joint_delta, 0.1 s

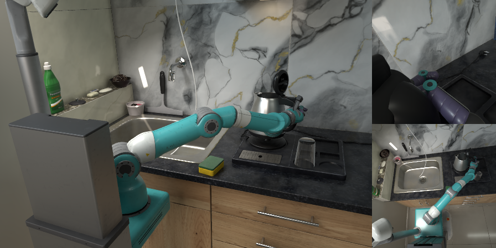R joints 48 66 42 -43 -34 161, 624 -507 182, 90 -44 1, -42 -87 -26, 0, tips 0 0 109, 10 -29 44, -10 -28 44. Torso joints 474. Camera -629 -535 594, 85 38 -36, 39 -92 -5

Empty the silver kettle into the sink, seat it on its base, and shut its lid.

R500491510491504516500t500498500i500526478m500546477
